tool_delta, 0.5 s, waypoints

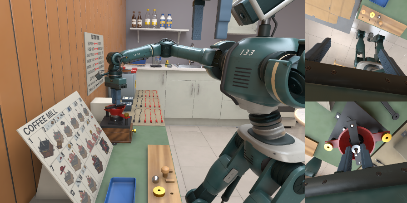R -172 277 988, 1 100 0, -76 1 65, 20. L 112 -25 451, 0 100 0, -16 0 99, 110. Base. Camera 1224, 1 26 96, 100 -3 0

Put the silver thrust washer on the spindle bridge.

R500500507500500500480
